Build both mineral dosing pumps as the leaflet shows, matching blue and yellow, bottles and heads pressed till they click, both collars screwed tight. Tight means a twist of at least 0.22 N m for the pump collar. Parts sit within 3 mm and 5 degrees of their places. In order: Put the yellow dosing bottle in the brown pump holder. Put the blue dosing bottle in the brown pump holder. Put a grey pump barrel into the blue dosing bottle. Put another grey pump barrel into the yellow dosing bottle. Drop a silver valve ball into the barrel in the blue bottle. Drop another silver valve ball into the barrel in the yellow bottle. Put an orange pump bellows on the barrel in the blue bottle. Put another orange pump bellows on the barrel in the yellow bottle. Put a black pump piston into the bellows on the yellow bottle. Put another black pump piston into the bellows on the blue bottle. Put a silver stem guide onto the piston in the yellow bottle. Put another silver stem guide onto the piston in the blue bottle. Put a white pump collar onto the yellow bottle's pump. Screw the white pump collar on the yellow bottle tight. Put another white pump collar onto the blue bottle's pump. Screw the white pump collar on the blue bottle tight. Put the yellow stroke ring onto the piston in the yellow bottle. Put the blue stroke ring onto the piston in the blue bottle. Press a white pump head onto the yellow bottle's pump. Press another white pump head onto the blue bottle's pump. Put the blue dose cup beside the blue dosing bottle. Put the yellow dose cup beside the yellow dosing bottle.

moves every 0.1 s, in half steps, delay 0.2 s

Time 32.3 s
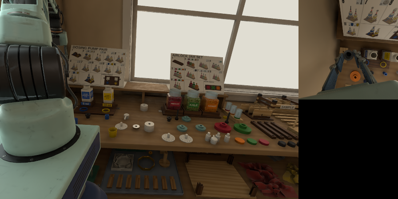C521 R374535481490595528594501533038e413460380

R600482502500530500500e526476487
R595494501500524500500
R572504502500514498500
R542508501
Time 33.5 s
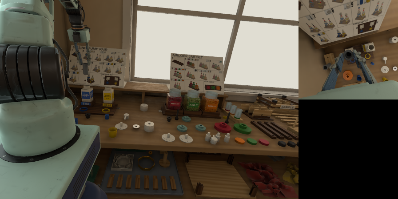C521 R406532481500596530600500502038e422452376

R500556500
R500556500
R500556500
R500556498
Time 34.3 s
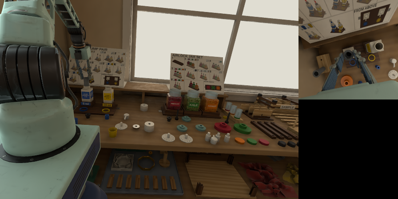C521 R406555481500596530600500502038e420456380

R500528498
R500514500
R500506500
hold
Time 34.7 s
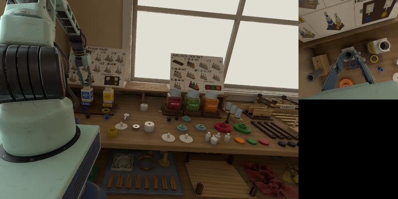C521 R406563481500595530600500501038e419459382

hold
R500500500500500500519
hold
hold
hold
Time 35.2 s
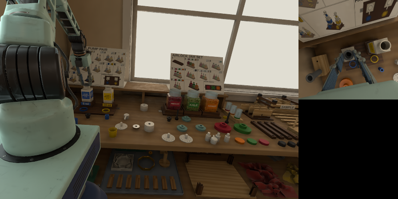C521 R406564481500596530600500501039e419459383

R500498500
R500486500500498500500
R496470500500494500500
R477460491500486500500
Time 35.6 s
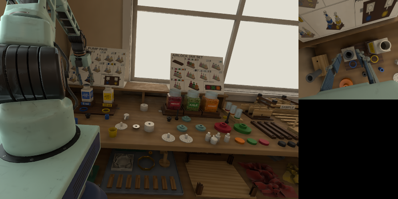C521 R406564481500596530600500501057e419459383

R452458480500478500500
R427474471500474500500
R415492466498472500500
R409504465498470500500
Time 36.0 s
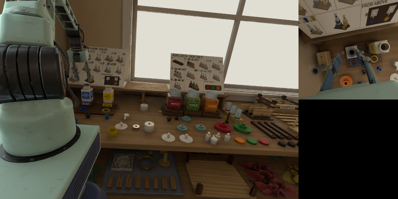C521 R401556479496595530599500512057e420456379

R409504467500470500500
R407504465500470500500
R411504466500472500500
R415508466500474502500
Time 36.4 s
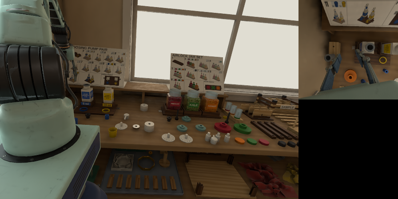C521 R381555471490596528594500534057e416455376

R423512469500474502500
R450518482500480500500
R477522493500488500500
R492514497
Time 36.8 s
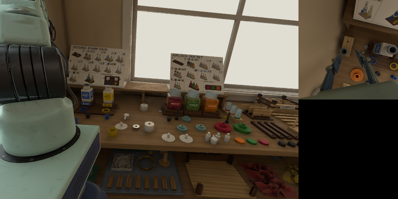C521 R363557464485596525585500552057e411456375

R498504498500498502500
hold
hold
R500510504
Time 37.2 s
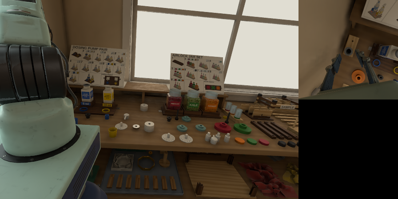C521 R359560462483596524582500557057e410457376

R497522506
R495534509e484520512
R495540511
R495536509
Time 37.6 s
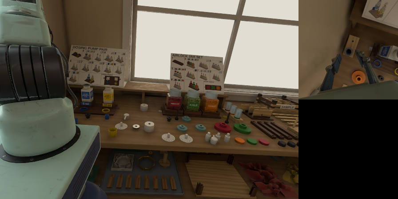C521 R359562463483596524582500557057e410459377

R497526506
hold
R498502500
hold
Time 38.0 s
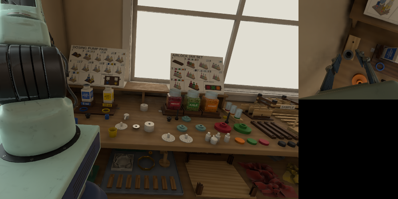C521 R358570465483596524582500557057e407463380

hold
R500500500500500500460
R500500500500500500460
R500500500500500500460
R500500500500500500460
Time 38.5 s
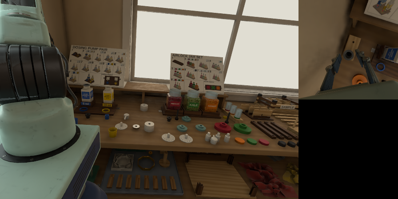C521 R358570465483595524582500557056e407463380

R500500500500500500461
hold
R500496500
R500480500
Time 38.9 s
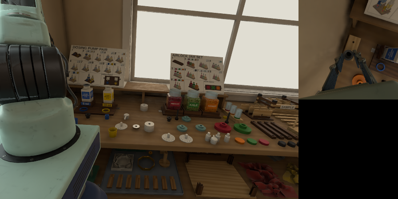C521 R358570465483595524582500557038e407463380

R500458502
R500426502
R504402500500502500500
R520390504500508500500
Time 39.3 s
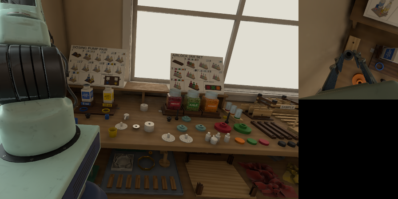C521 R358566465483595524582500557038e408461379

R541396509500516500500
R573418515498520500500
R597440517498522500500
R608450521500524500500
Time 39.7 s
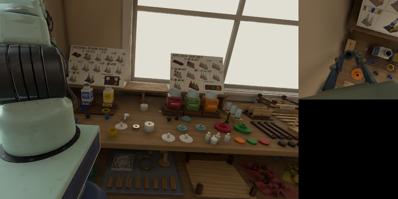C521 R362543466484595526585500552038e413454373

R606454520500524498500
R606458520498524498500
R610462521500524498500
R616474522500524500500
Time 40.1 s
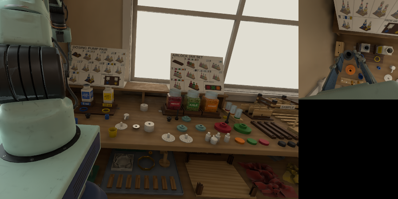C521 R385531471489595528593500536038e421448370

R617488520500524500500
R616500524500524498500
R616508524500524498500
R612514521500520500500
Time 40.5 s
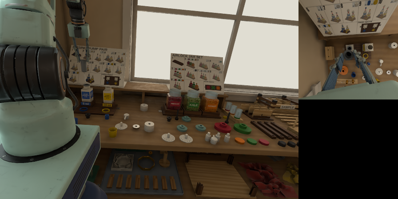C521 R410525475494596529598501519038e429445370

R603516518500516500500e520508516
R577516513500510500500
R545516509
R520510504
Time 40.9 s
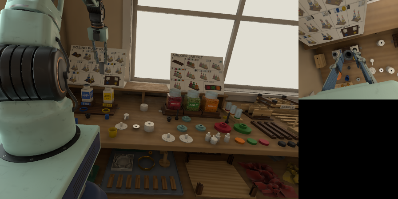C521 R435528480498596529600501503038e435447374

R506504501
R500500498500500498500
hold
R500500500
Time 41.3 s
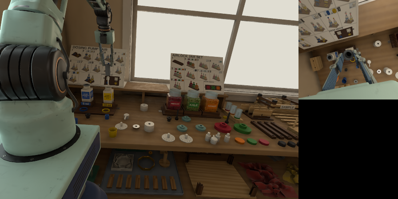C521 R441530482499596529600500502038e436448375

R500510500
R500520500
R500536502
R500550500
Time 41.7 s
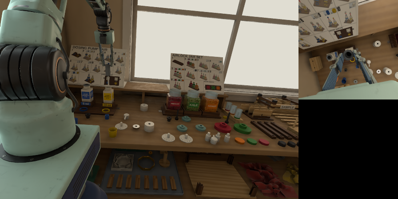C521 R441531482500596529600500502038e436448375

R500558500
R500556500
R500556500
R500556498
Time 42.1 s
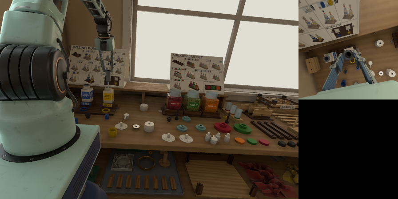C521 R441541482500596529600500501038e436449378

R500556500
R500556500
R498552498
R498542498
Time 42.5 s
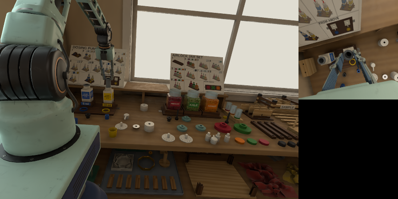C521 R441553482500596529600500501038e436452381

R500528500
R500516500
hold
hold
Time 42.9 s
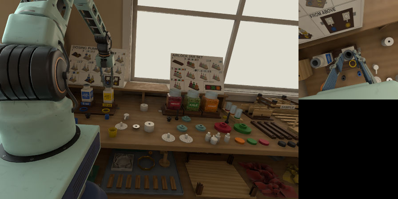C521 R441563482500596530600500501038e435455384

hold
R500500500500500500517
hold
hold
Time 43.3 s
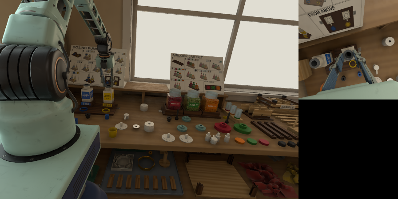C521 R441564482500596529600500501038e435456384

hold
hold
hold
R500490498500502500500
R500470498498504500500
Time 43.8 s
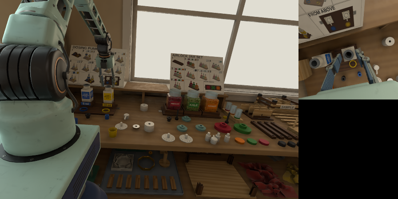C521 R441564482500596529600500501055e435456384

R488460482496512502500
R465466454494524501500
R446486427492530499500
R436510412492532501500
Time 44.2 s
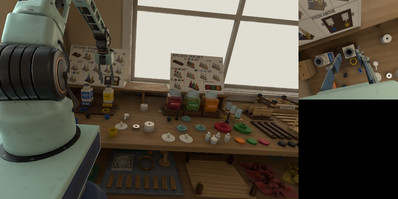C521 R439558479501596527600501494055e434453382

R434526408492534501500
R432532406490534501500
R430534407490534503500
R432534408492534503500
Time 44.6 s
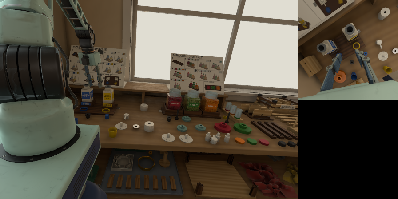C521 R425560459506598521595500469055e424447371

R432534406491534505500
R432532406491532505500
R432532408491534505500e462498463
R430534405491534507500e462500463
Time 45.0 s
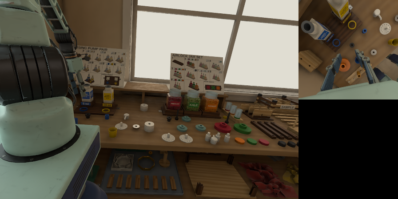C521 R410568438508599513584501446055e415445362

R430534405491534507500e470500466
R432534408493534507500
R432534408493532507500
R436534410493532507500
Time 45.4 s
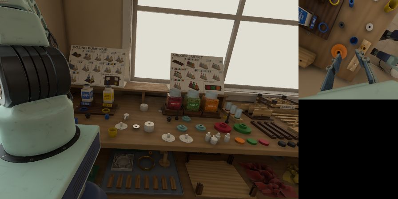C521 R395575417505600505567500426055e407444354

R450534430495528507500
R471534458497518506500
R486528482498510504500
R495512495
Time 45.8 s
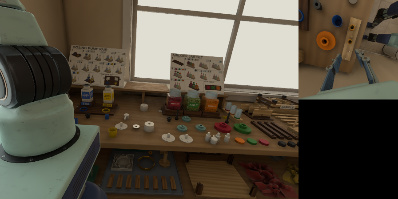C521 R383583400501600501549500413055e402445347

hold
hold
hold
R500510502500500500475
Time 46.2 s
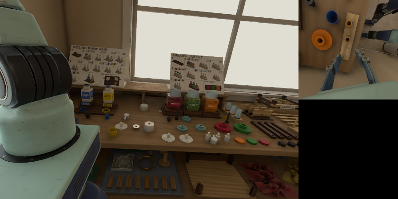C521 R382586398500600500546500411055e400446348

R500520502
R498534504
R497544506
R500546504
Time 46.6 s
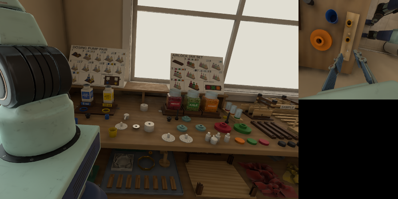C521 R382589399500600500546500411036e399447350

R500540502
R500530500
R500520500
R500510500
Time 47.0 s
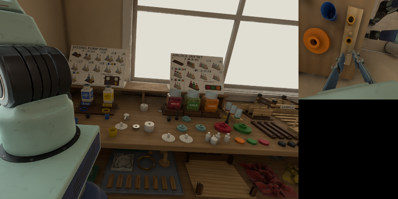C521 R382598399500600500546500411030e395453355

hold
hold
R500500500500500500470
hold
hold
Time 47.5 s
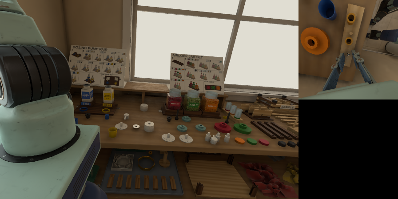C521 R382600399500600500546500411030e395455357

hold
hold
hold
R500496500
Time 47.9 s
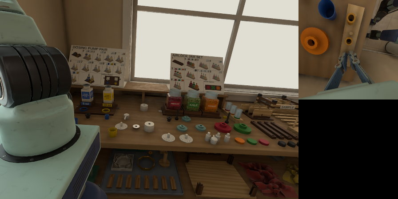C521 R382600399500600500546500411011e395455357

R500478500500498500500
R502456502500496500500
R506430517498486500500
R510410537498476500500
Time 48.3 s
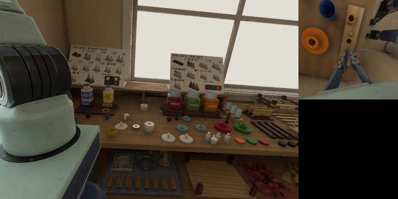C521 R381598399500600500547500412010e395453356

R520418569498472500500
R529438596500470500500
R533452611500470500500
R535456611500470498500
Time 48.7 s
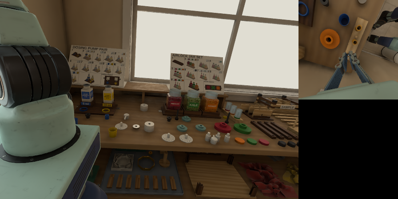C521 R384581408500600500560500420010e404446353

R535456611500470498500
R533454611500470500500
R533456611500470500500e516530554
R533456611502470500500e515536558
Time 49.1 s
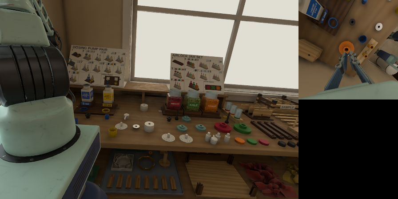C521 R391570432500600499577499436010e409449364

R533460613502470500500e521544565
R535468615502470500500e524556571
R535482615502472502500e527572580
R532496606502478502500e529580578
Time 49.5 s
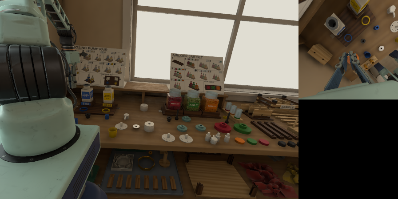C521 R398560457501600499590499456010e413458378

R525506581502486500500
R514512550
R503508523
R499502506
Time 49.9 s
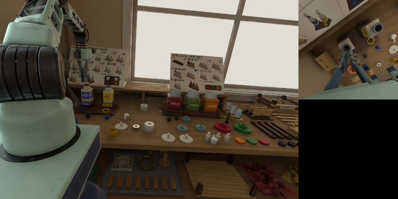C521 R405558479500600499596499472010e419475394

hold
hold
R500504500
R498506498
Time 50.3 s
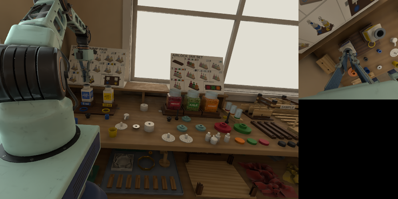C521 R406559482500600500596500472010e419478396

R498512496
R498514496
R498514498
R500508500
